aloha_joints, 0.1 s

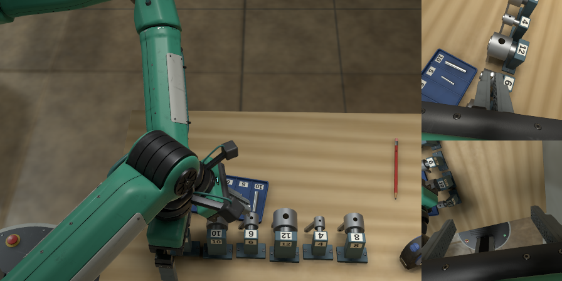R joints 105 39 -92 95 -78 97 -124, 607 -195 321, 0 0 -100, 0 -100 0, 110. L joints 99 9 -118 91 -122 71 -71, 684 7 128, 60 16 -78, 26 -97 0, 6. Torso joints 641. Camera 761 -628 1137, -13 61 -78, 99 14 -5
[1.734, 0.156, -2.065, 1.594, -2.126, 1.241, -1.231, 0.05, 1.836, 0.687, -1.603, 1.658, -1.356, 1.686, -2.161, 1.00, 0.641]

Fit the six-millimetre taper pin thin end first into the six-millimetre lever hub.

[1.730, 0.158, -2.067, 1.590, -2.136, 1.234, -1.226, 0.00, 1.836, 0.687, -1.603, 1.658, -1.356, 1.686, -2.162, 1.00, 0.641]
